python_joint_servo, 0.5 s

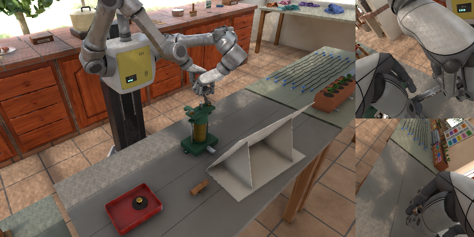R joints 151 24 -133 120 123 5 16, 525 110 202, 17 -5 -98, 28 96 0, 0, tips 18 45 133, 26 61 135, 7 61 135, -11 44 71. L joints 94 47 -68 82 140 -88 -56, 589 75 214, -19 6 -98, 48 87 -4, 10, tips 17 -32 122, 18 -69 124, 7 -47 80, -11 -43 72. Torso joints 596. Base. Camera 1269 -653 765, -63 53 -57, 65 76 -3
right.servo_j([2.644, 0.424, -2.318, 2.097, 2.145, 0.081, 0.271])
right.gripper.move(0.000)
right.move_thumb(0.018, 0.045, 0.133)
right.move_index(0.026, 0.061, 0.135)
right.move_middle(0.007, 0.061, 0.135)
right.move_ring(-0.011, 0.044, 0.071)
left.servo_j([1.639, 0.820, -1.193, 1.439, 2.439, -1.543, -0.984])
left.gripper.move(0.010)
left.move_thumb(0.017, -0.032, 0.122)
left.move_index(0.018, -0.069, 0.124)
left.move_middle(0.007, -0.047, 0.080)
left.move_ring(-0.011, -0.043, 0.072)
torso.move(0.596)
base.move(0.000, 0.000, 0.000)

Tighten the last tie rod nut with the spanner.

right.servo_j([2.646, 0.425, -2.319, 2.101, 2.146, 0.082, 0.271])
right.gripper.move(0.005)
right.move_thumb(0.017, 0.040, 0.134)
left.servo_j([1.634, 0.820, -1.194, 1.444, 2.435, -1.537, -0.984])
left.move_thumb(0.017, -0.032, 0.121)
base.move(0.000, 0.000, -0.001)
